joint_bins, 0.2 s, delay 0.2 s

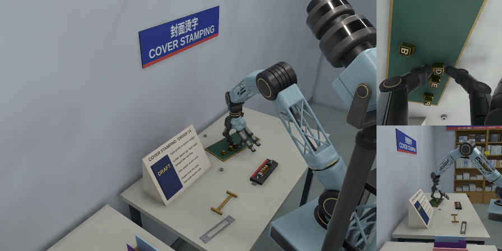R joints -20 37 -29 98 19 53 138, 731 -19 41, -6 -3 -100, -90 -43 7, 23, tips 0 -25 176, 30 124 157, 0 21 178, -30 124 157. Torso joints 404. Base. Camera -398 897 1067, 74 -41 -53, -49 -87 -2

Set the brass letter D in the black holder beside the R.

128 128 128 128 128 128 128 1 128 127 128 128 128 128 128 128 127 128 128 128 128 128 128 128
